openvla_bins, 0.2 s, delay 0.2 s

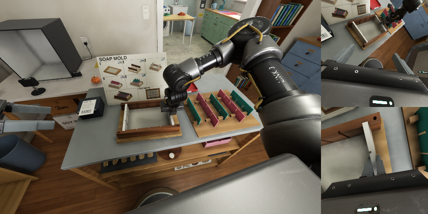R 52 29 650, -4 38 92, 99 -9 9, 12. L -314 27 312, 65 10 75, 71 28 -65, 110. Base. Camera 560, 0 -67 -74

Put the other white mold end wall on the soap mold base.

128 127 127 128 128 128 0 128 128 128 128 128 128 255 128 128 128
